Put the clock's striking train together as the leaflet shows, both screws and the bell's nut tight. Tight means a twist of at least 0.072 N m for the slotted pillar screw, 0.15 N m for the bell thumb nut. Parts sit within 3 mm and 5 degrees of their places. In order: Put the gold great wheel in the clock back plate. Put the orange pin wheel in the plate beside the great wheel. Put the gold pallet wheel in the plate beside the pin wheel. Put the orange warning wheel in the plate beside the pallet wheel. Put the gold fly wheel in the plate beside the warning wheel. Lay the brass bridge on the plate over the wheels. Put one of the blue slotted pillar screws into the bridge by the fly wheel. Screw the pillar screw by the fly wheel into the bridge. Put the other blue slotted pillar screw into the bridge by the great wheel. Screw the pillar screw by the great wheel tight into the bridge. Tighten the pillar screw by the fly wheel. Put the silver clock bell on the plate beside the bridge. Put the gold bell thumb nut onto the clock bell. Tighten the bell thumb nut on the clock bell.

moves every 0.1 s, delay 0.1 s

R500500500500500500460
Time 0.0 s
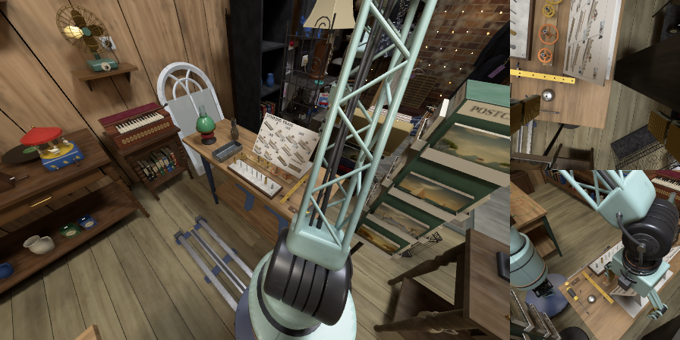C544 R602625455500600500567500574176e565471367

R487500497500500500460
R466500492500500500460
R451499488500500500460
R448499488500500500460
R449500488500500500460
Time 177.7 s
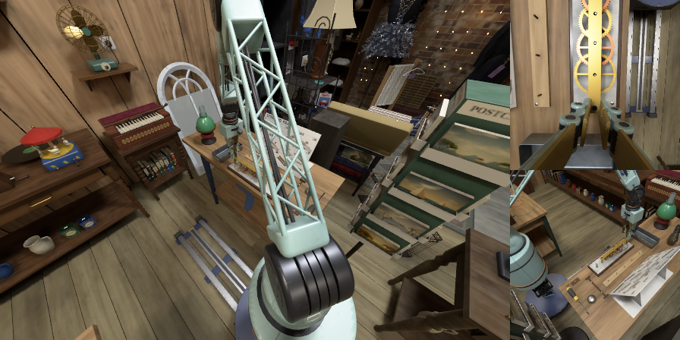C544 R466678466500600500424500435016e488500398

R500501500500461500500
R500501500500459500500
R500501500500459500500
R501501500500460500500
R501502500500460500500
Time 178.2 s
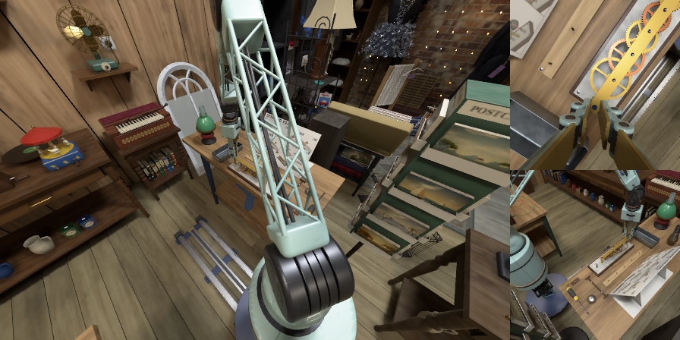C544 R466678466500600500481500402016e488500398

R500501500500460500500
R500501501500460500500
R500502500500460500500
R500501500500460500500
R500501501500459500500
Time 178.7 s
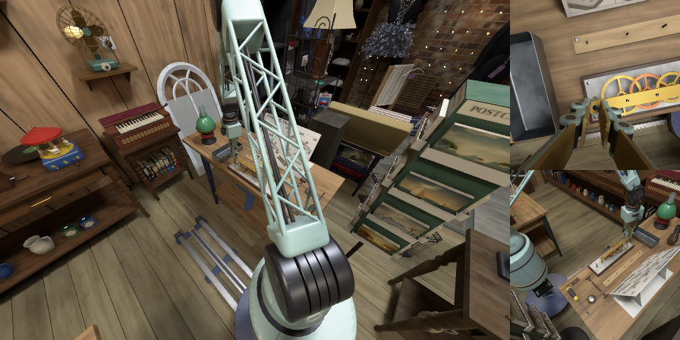C544 R466678466500600500553500415016e488500398

R500501501500459500500
R500501500500460500500
R500501500500460500500
R500501500500460500500
R500501501500460500500
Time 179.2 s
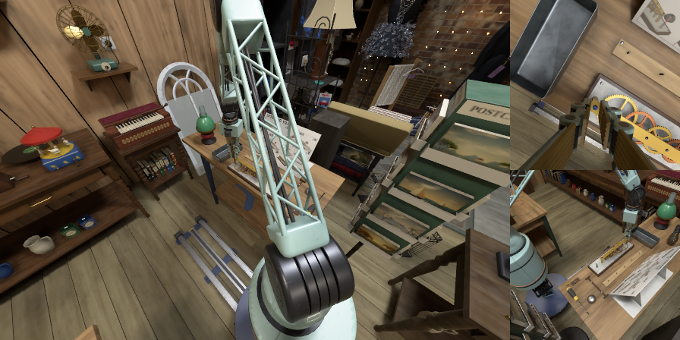C544 R466678466500600500597500476016e487500398

R500501500500460500500
R500501500500460500500
R500501500500460500500
R500501500500460500500
R500501500500460500500
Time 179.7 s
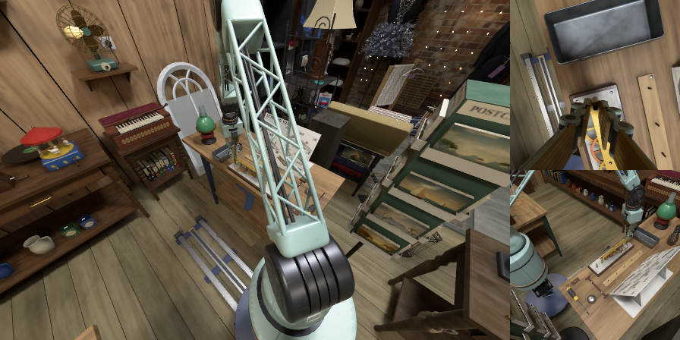C544 R466678466500600500587500549016e487500398

R500501500500460500500
R500501500500460500500
R501501500500460500500
R501501500500460500500
R500501500500460500500
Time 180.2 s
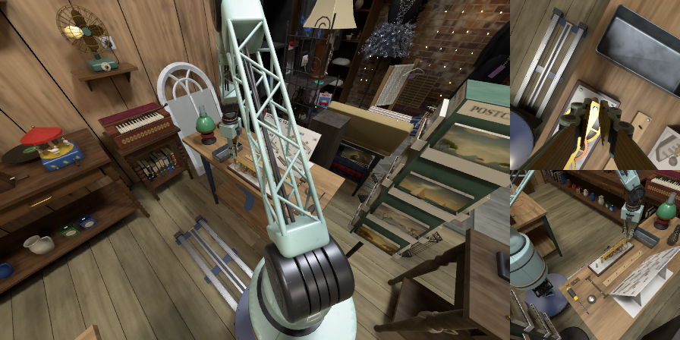C544 R466678466500600500530500595016e487500398

R500501500500460500500
R500501500500460500500
R500501500500460500500
R500501500500460500500
R500501500500460500500
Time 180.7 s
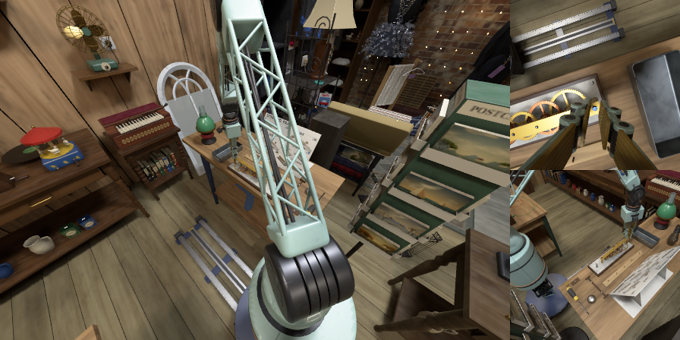C544 R466678466500600500457500590016e488500398

R501501500500460500500
R500501500500460500500
R500501501500460500500
R500501501500460500500
R500501501500469500500
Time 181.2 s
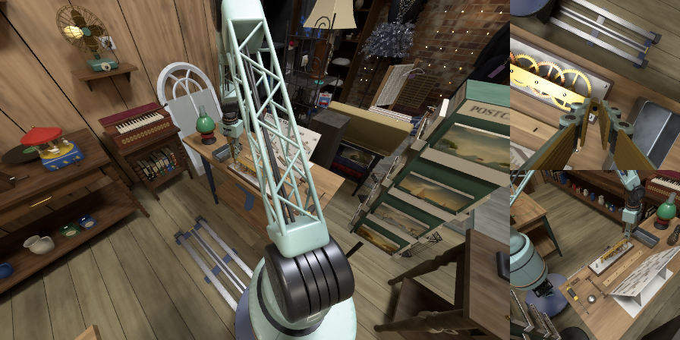C544 R466678466500600500407500536016e488500398

R500501500500485500500
hold
hold
R500501500500501500492
R500501500500500500492
R500501500500500500492
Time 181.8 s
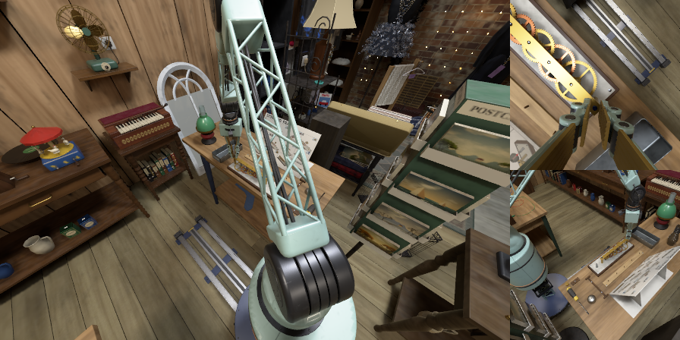C544 R466678466500600500400500508016e488500398

R500501500500501500486
hold
hold
hold
hold
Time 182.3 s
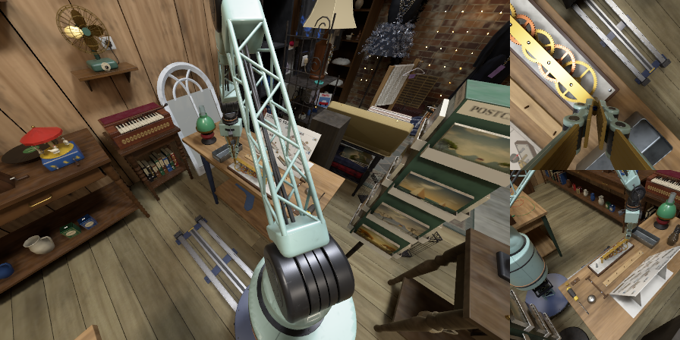C544 R466678466500600500400500509007e487500398

R500501500
R500505500
R500509500500503500500
R500510500500517500500
R500511500500531500500
R500510500500539500500
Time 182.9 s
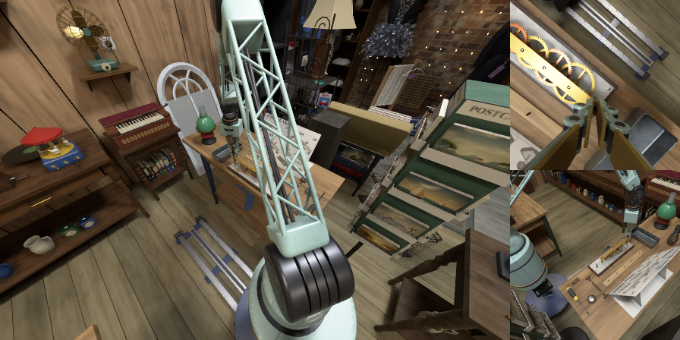C544 R466678467500600500403500525007e487500398

R500510500500541500500
R500510500500541500500
R500510500500541500500
R500510500500540500500
R500510500500540500500
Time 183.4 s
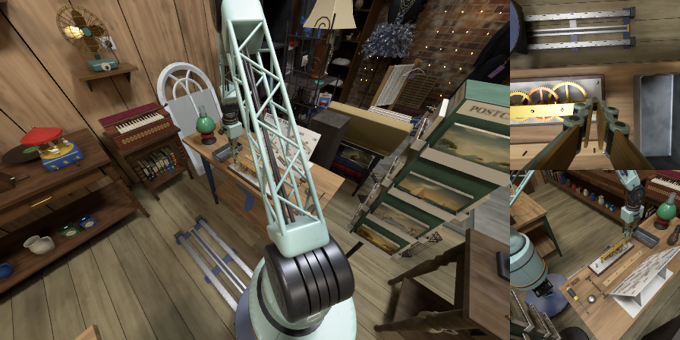C544 R466678467500600500446500584007e487500398

R500510500500541500500
R500510500500541500500
R500510500500541500500
R500510500500541500500
R500510500500541500500
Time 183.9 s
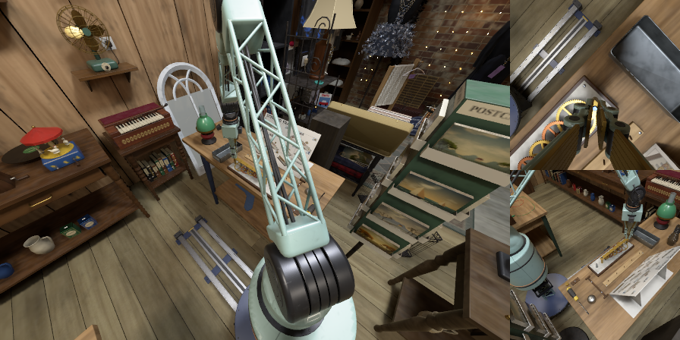C544 R466678467500600500518500598007e488500398

R500510500500541500500
R500510500500541500500
R500510500500541500500
R500510500500541500500
R500510500500542500500
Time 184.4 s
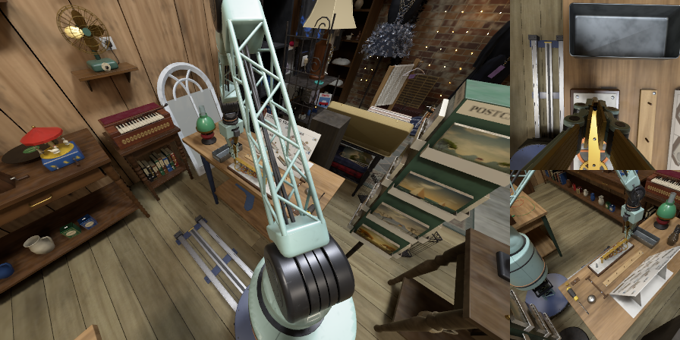C544 R466678467500600500580500559007e487500398

R500510500500542500500
R500510500500541500500
R500510500500541500500
R500510500500541500500
R500510500500541500500
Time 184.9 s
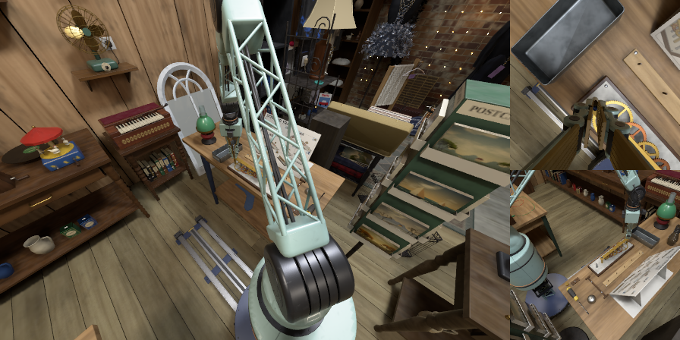C544 R466678467500600500599500487007e488500398

R500510500500541500500
R500510500500541500500
R499510500500541500500
R500510500500541500500
R500510500500541500500
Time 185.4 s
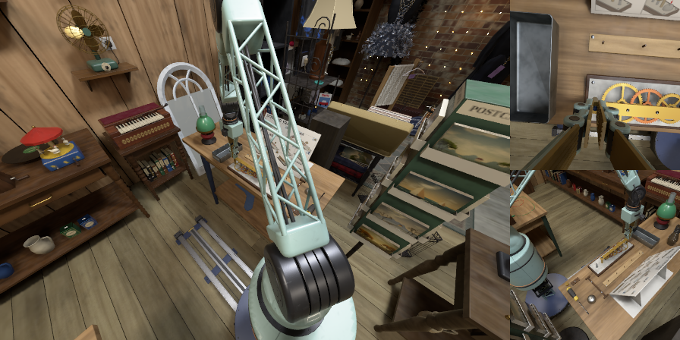C544 R466678467500600500564500423007e487500398

R499510500500542500500
R499510500500542500500
R499510500500541500500
R500510500500541500500
R500510500500541500500
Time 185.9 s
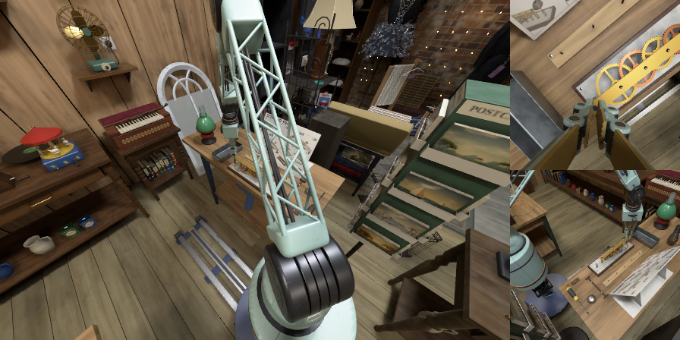C544 R466678467500600500494500400007e487500398

R500510500500541500500
R500510500500541500500
R500510500500541500500
R500508500500531500500
R500504499500515500500
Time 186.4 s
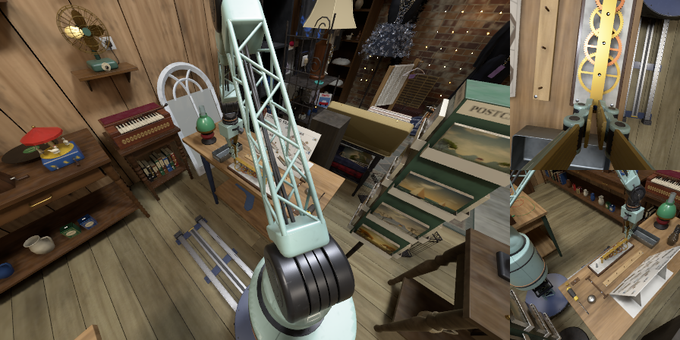C544 R466678467500600500428500430007e487500398

R500503499
R500502499
hold
hold
R500500500500500500500
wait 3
R500500500500500500512
hold
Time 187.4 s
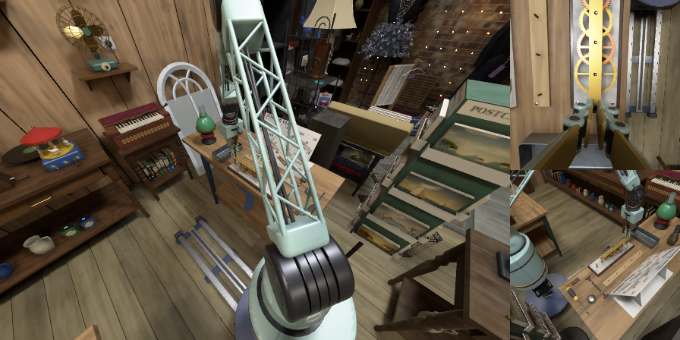C544 R466678466500600500424500435007e488500398

hold
hold
R500500500
R500494500
R500488499500498500500
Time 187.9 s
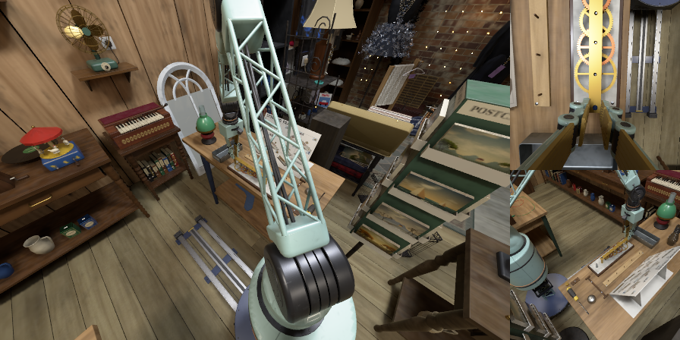C544 R466678466500600500424500435019e488500398

R500489499500485500500
R500496500500469500500
R500501500499460500500
R500501500499459500500
R500500501500459500500
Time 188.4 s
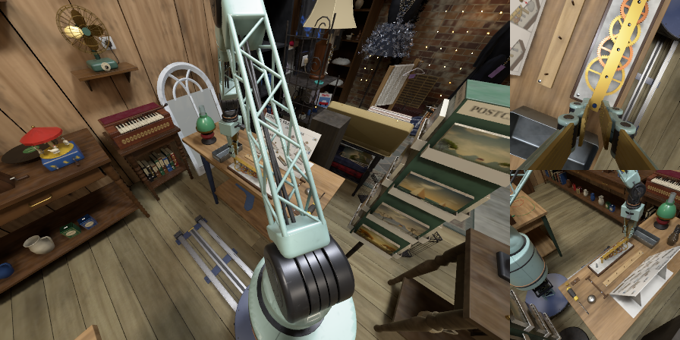C544 R466674466500600500461500408019e488497396

R500500500500471500500
R500500500500488500500
hold
hold
R505493496500489500496
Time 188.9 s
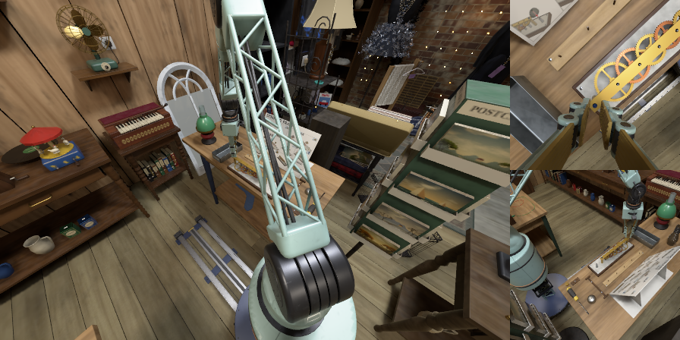C544 R466675466500600500494500400019e488498396

R510488491500477500500
R513489488500469500500
R513497488500465500500
R514500487499463500500
R515500486499463500500
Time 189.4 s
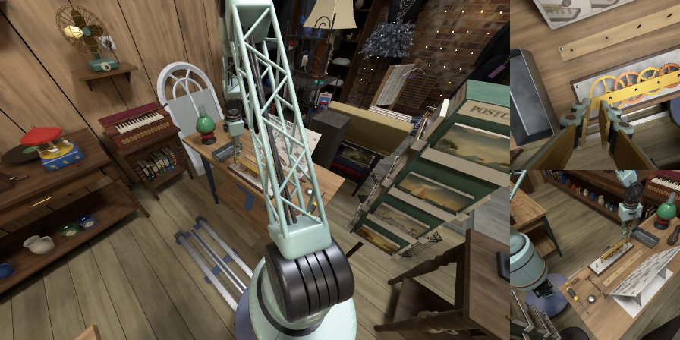C544 R472671461500600501542501409015e492492393

R515501486500463499500
R515500486500462499500
R514499487499462499500
R515500487499462499500
R515501487499463500500
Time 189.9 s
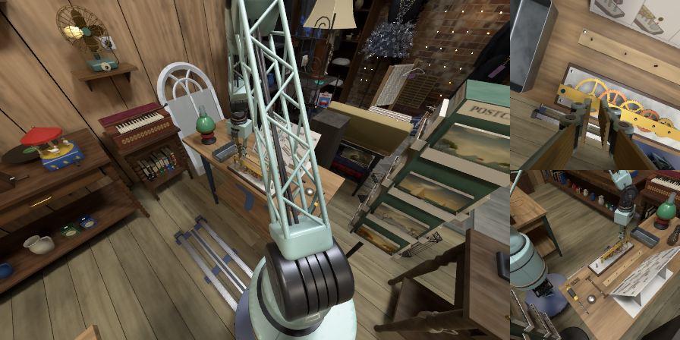C544 R480671454500600501591500459015e496488390

R515500486499463500500
R515500487500462499500
R514500486500462499500
R514500486499463499500
R515501486499463499500
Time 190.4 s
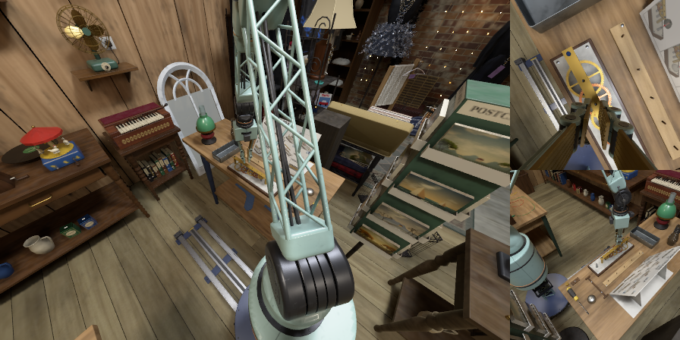C544 R488671446500600501596500528015e501485388

R515500487499462500500
R515500487499462500500
R515500487500463499500
R515500486500463499500
R515500486500462499500
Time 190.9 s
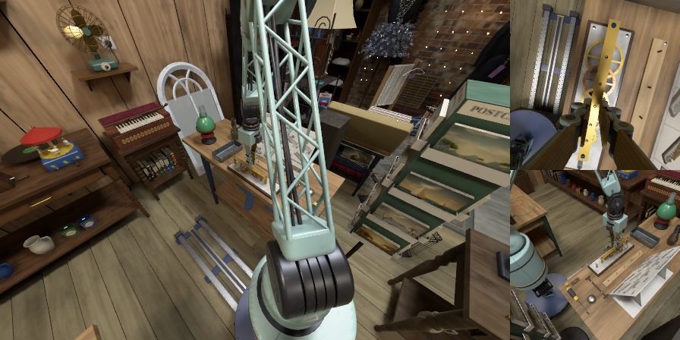C544 R496671439500600501555499583015e505482385

R515501486499462499500
R514500486499463499500
R515500487499463500500
R515500487499463500500
R515500487500462499500
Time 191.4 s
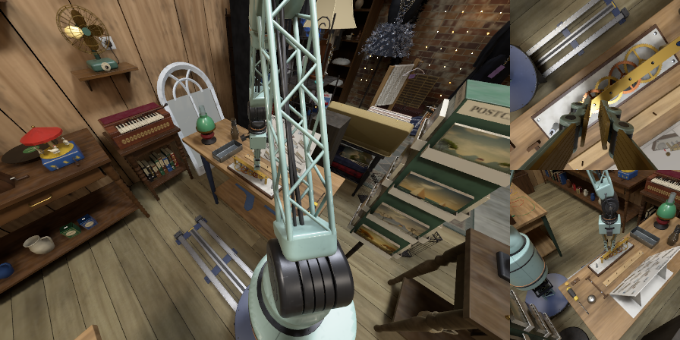C544 R504671432499600500488500599015e510479383

R514500487500462499500
R515500485499462499500
R515501487499463500500
R514500486500463500500
R514501487500463499500
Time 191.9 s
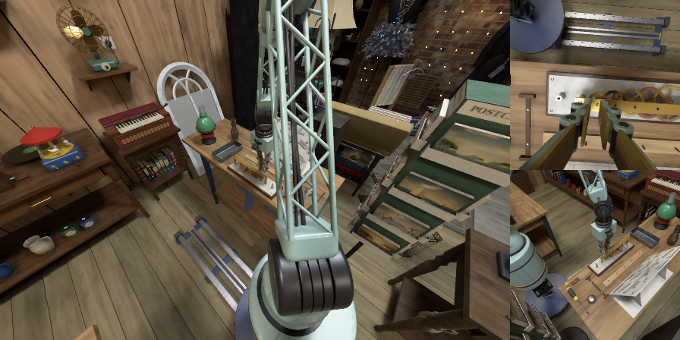C544 R512672425499600500426499567015e516477381

R513504488499465499500
R508509493499477499500
R504513497
R501509499
hold
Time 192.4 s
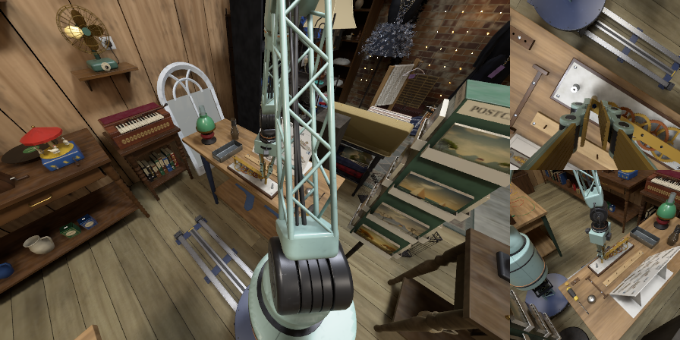C544 R516675420500600500405500532015e519478383

R500500499500500500500
hold
hold
R500502500
R500505500
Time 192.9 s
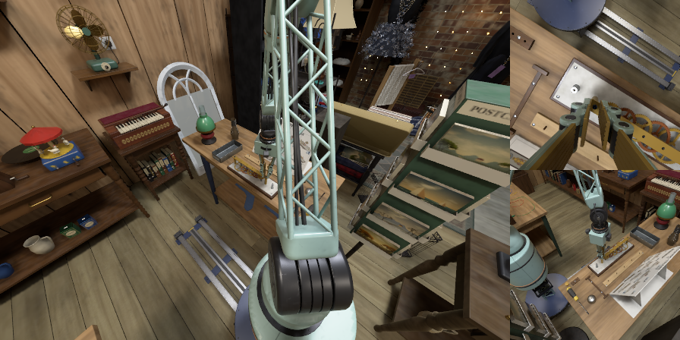C544 R516676420500600500405500532015e519479384

R500506500
R500505500
hold
hold
R500501500500500500492
R500501500500500500485
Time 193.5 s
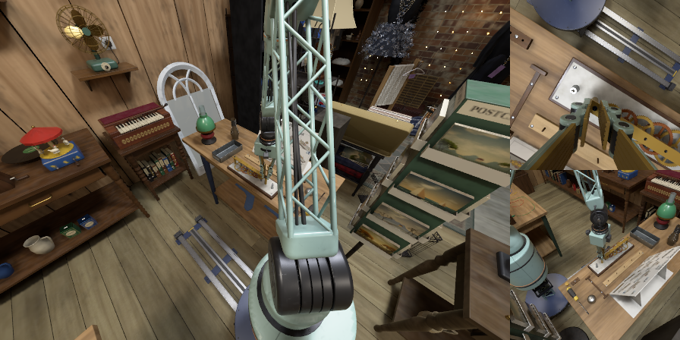C544 R516678420500600500405500532015e519481385

hold
hold
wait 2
R500501500
R500505500
R500509500500503500500
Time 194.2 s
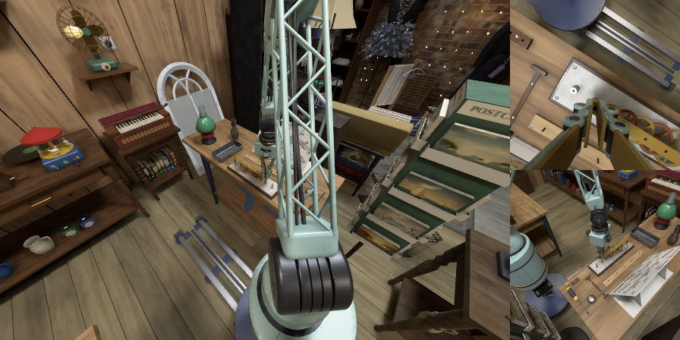C544 R516678420500600500405500532007e519481386

R500510500500517500500
R500510500500532500500
R500510500500539500500
R500510500500541500500
R500510500500541500500
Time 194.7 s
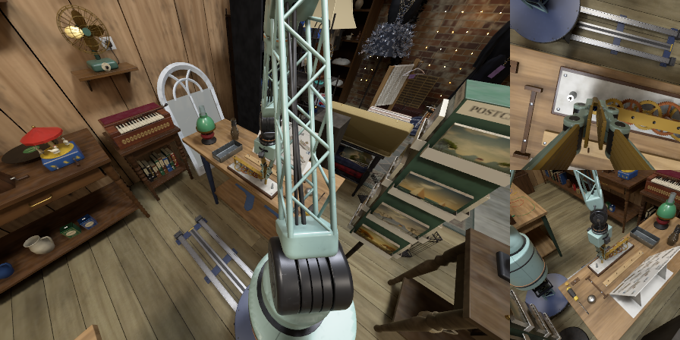C544 R516678420500600501425500566007e518481386

R500510500500540500500
R500510500500540500500
R500510500500541500500
R500510500500541500500
R500510500500541500500
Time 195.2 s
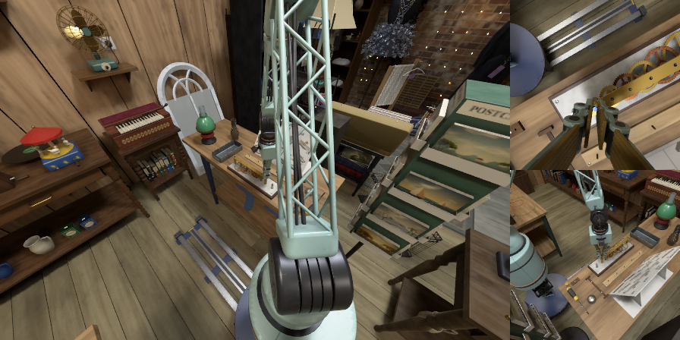C544 R516678421500600500490500599007e518481386

R500510500500541500500
R500510500500541500500
R500510500500542500500
R500510500500541500500
R500510500500541500500
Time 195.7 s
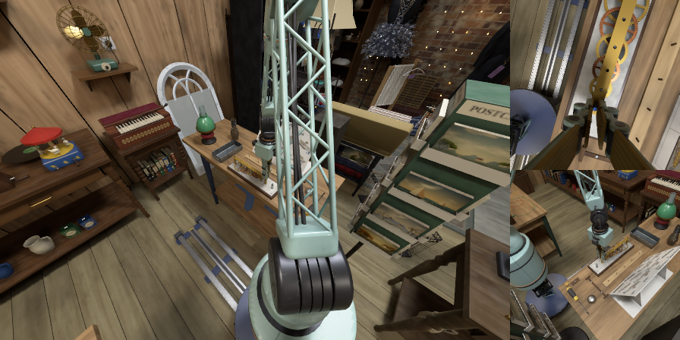C544 R516678421500600500561500579007e519481386

R500510500500541500500
R500510500500541500500
R500510499500541500500
R500510499500541500500
R500510499500541500500
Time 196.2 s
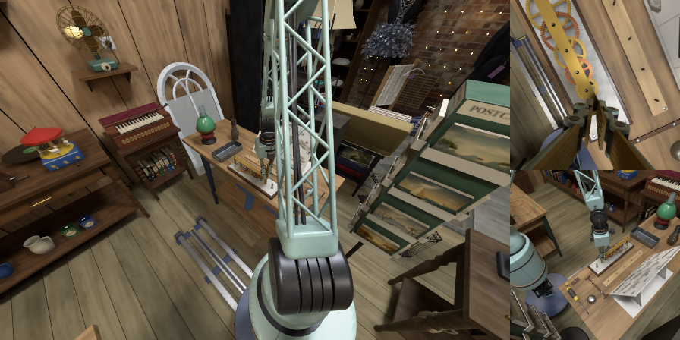C544 R516678421500600500599500516007e519481386

R500510499500541500500
R500510500500541500500
R500510500500541500500
R499510500500541500500
R499510500500541500500
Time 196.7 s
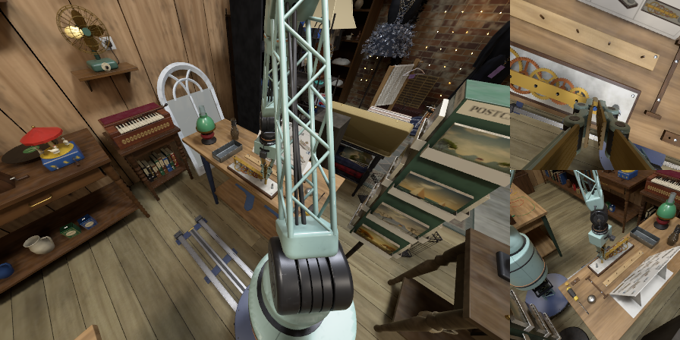C544 R516678421500600500583500444007e519481386

R499510500500542500500
R500510500500542500500
R500510500500541500500
R500510500500541500500
R500510500500541500500
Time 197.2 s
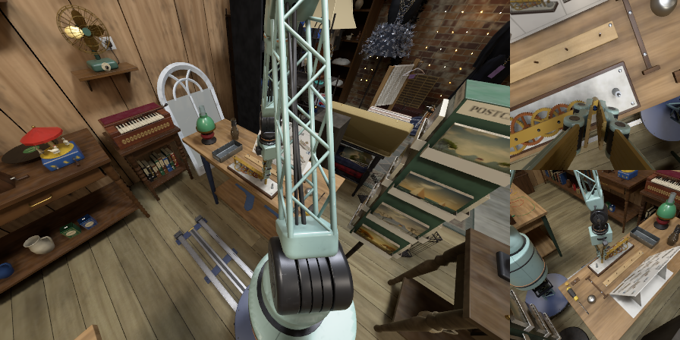C544 R516678421500600500522500402007e519481386

R499510500500541500500
R500510500500541500500
R500510500500542500500
R500510500500542500500
R500510500500541500500
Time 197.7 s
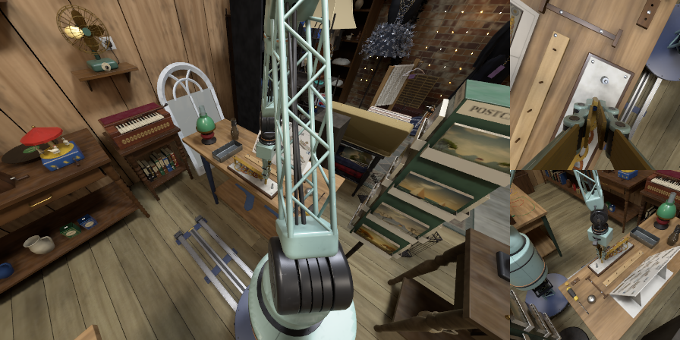C544 R516678421500600500449500414007e519481386

R500510500500540500500
R500508500500531500500
R500504500500515500500
R500502500
hold
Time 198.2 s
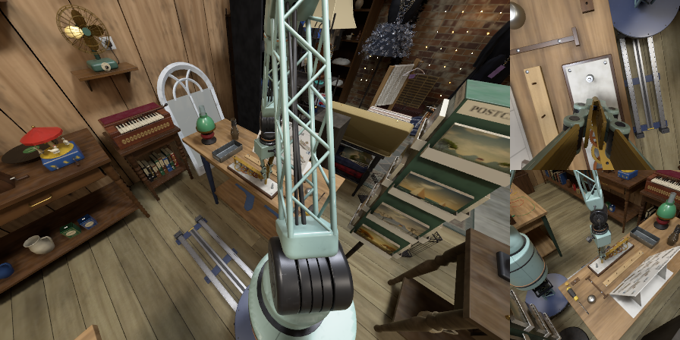C544 R516678420500600501411500455007e519481386

hold
R500500500
hold
hold
hold
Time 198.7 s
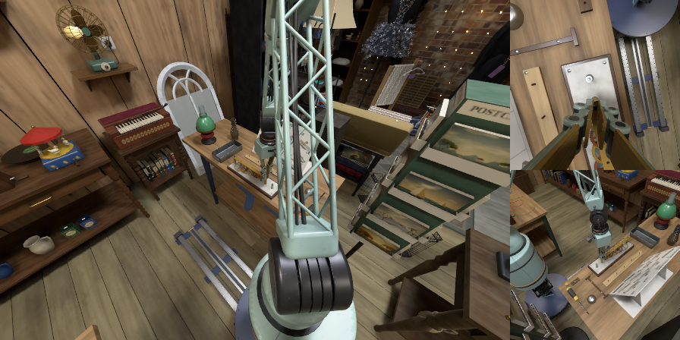C544 R516678420500600500410500456007e519481386

R500500500500500500500
hold
hold
hold
hold
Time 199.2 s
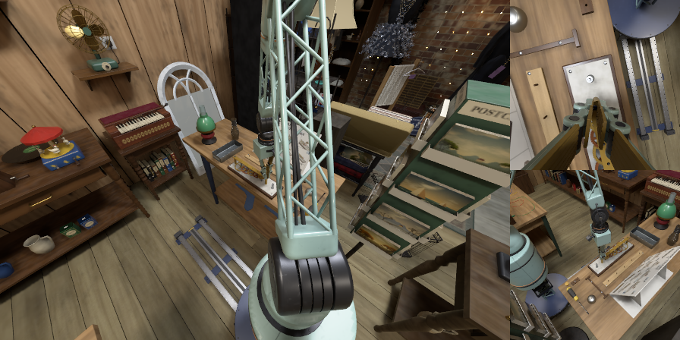C544 R517678420503600501410503456007e517481385

hold
hold
R501501500500499502511
hold
R501501500
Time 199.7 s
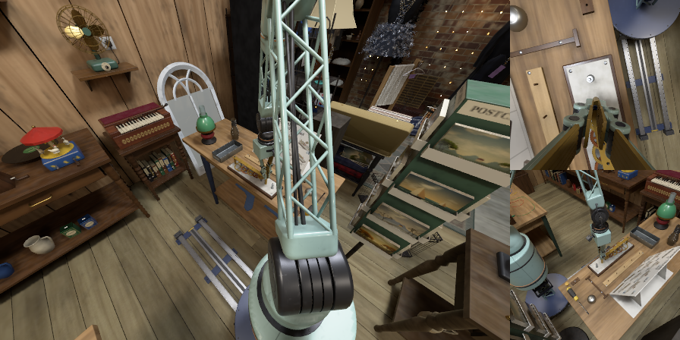C544 R516678420502600500411502455007e517481385

hold
hold
hold
R500498500
R500492500
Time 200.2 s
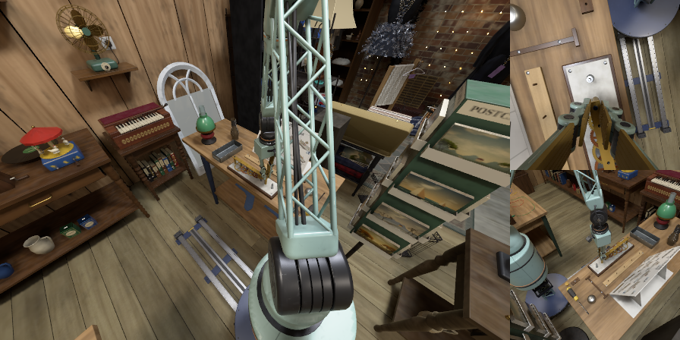C544 R516678420501600501410501456018e518480385

R500488500499494501500
R500491500499478501500
R500498500500465500500
R500501500500460500500
R500500499500459500500
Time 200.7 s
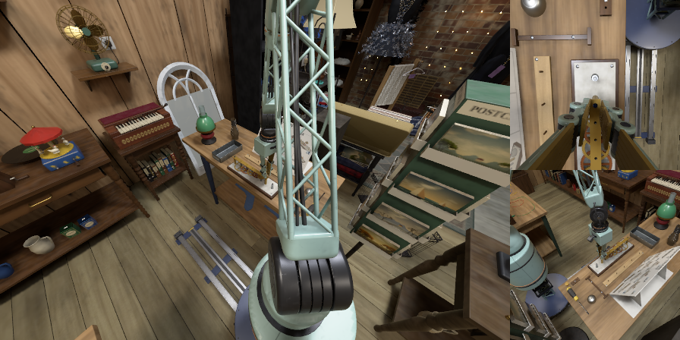C544 R516674420500600500427500432019e519478382

R500500500500459500500
R500500500500459500500
R500501500500459500500
R500500500500459500500
R500500500500459500500
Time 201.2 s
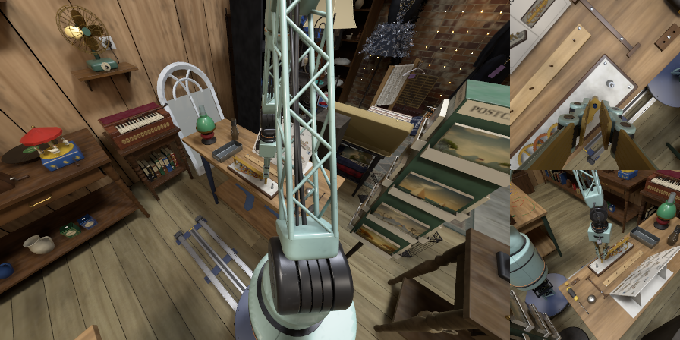C544 R516674420500600500495500400019e519478382

R500500500500459500500
R500500500500459500500
R500500500500459500500
R500500500500460500500
R500500500500462500500
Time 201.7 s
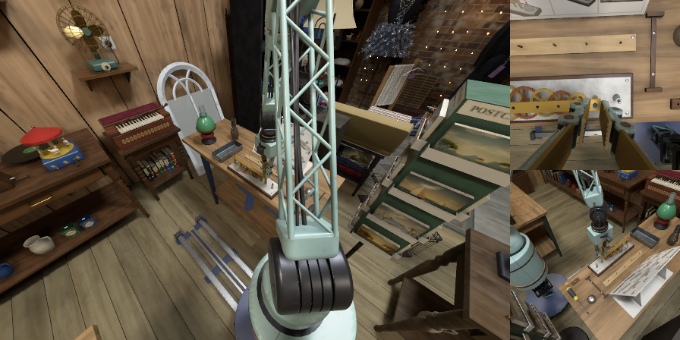C544 R516674420500600500567500425019e519478382

R500500500500474500500
hold
hold
hold
R516494497500492500540
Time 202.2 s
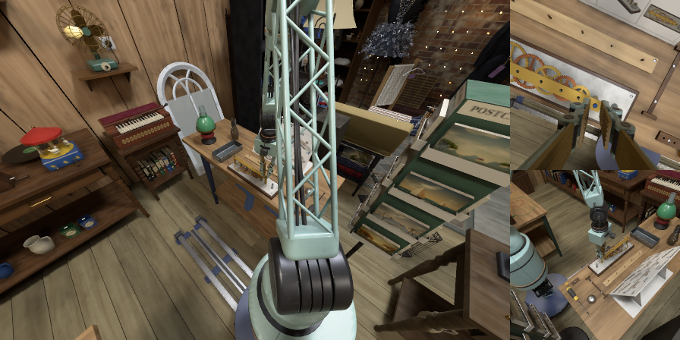C544 R516674420500600500590500455019e519478382

R533489494500482500540
R545492492500476500540
R547499492500473499540
R550503491500472499540
R551503490500472499530
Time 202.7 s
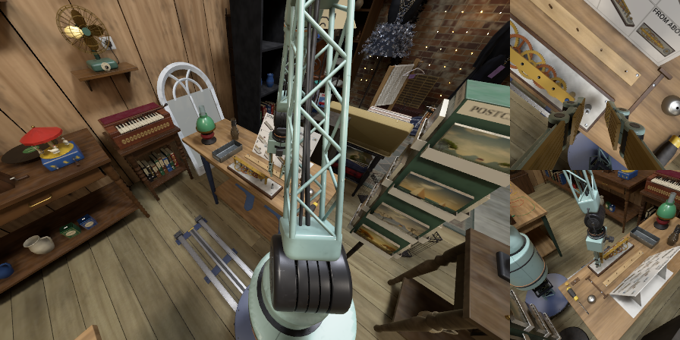C544 R533672417499600500599501487046e532475379

R551503490500472499500
R551503491499472498500
R551503490500472498500
R551504491500472498500
R550506490500471498500
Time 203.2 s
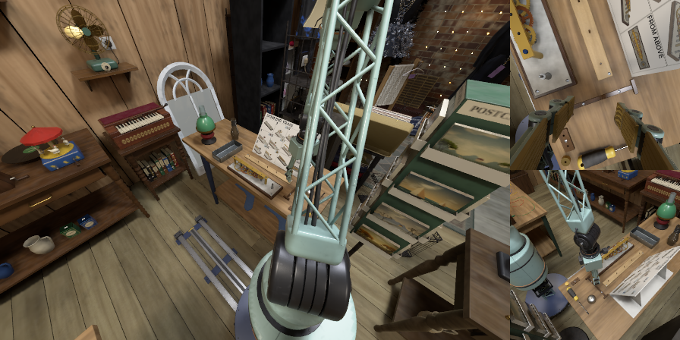C544 R560673412498600501592501539076e553476377

R547510491499472498500
R536521493499480498500
R524530496500489498500
R511531498500495497500
R504524499
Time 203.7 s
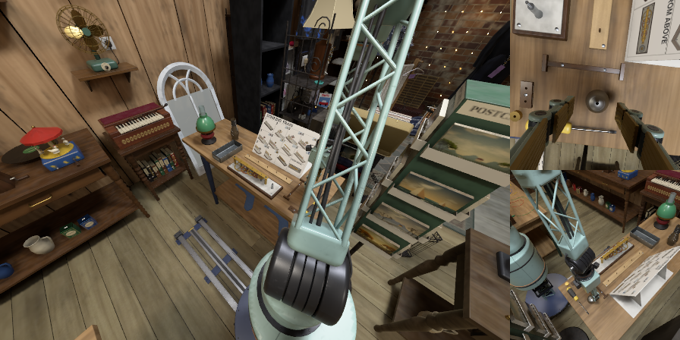C544 R581682408498600500568501573076e570483379

R500513500
hold
hold
hold
hold
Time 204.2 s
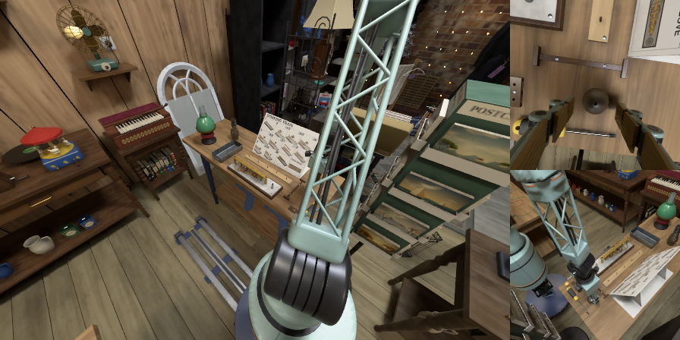C544 R582688408500600500567500574076e572488384

hold
R499509501
R499517500
R500519500
R500515500
